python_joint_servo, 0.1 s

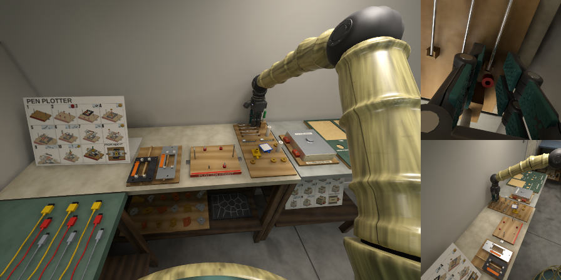R joints 125 13 11 70 -23 -57 -83, 926 -306 36, 0 -4 -100, 100 3 0, 25. Torso joints 531. Base. Head -3 39. Camera 136 -5 550, 78 -4 -63, -5 -100 0
arm.servo_j([2.184, 0.234, 0.195, 1.230, -0.396, -0.997, -1.457])
arm.gripper.move(0.025)
torso.move(0.531)
base.move(0.000, 0.000, 0.000)
head.move(-0.050, 0.679)

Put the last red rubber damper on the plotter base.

arm.servo_j([2.179, 0.235, 0.194, 1.237, -0.398, -0.985, -1.455])
